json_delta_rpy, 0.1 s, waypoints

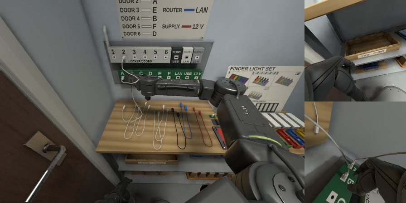R 666 -155 1052, 89 -41 -21, 42 91 0, 12, tips 13 22 104, 13 58 105, 6 36 57, -9 34 52, -19 33 47. L 265 17 661, -24 -32 -92, -97 13 20, 81, tips 13 10 103, 18 -89 104, 3 -90 105, -11 -90 102, -24 -88 86. Base. Head -24 40. Camera 131 -35 1327, 70 -31 -64, -41 -91 0

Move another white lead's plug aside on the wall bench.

{"right": {"position": {"x": -48.0, "y": -31.8, "z": -3.4}, "rotation": {"roll": 0.2, "pitch": 0.7, "yaw": -0.1}, "grip": 0.15, "thumb": {"thumb_x": 0.1, "thumb_y": -0.7, "thumb_z": 0.0}, "index": {"index_x": -0.5, "index_y": -0.4, "index_z": 0.0}, "middle": {"middle_x": -1.0, "middle_y": 0.7, "middle_z": 3.4}, "ring": {"ring_x": 0.5, "ring_y": -0.4, "ring_z": 1.8}, "little": {"little_x": 1.0, "little_y": -1.0, "little_z": 1.9}}, "left": {"position": {"x": -0.1, "y": -0.1, "z": 0.2}, "rotation": {"roll": 0.2, "pitch": 0.1, "yaw": 0.1}}, "head": {"pan": 0.9, "tilt": 0.2}}
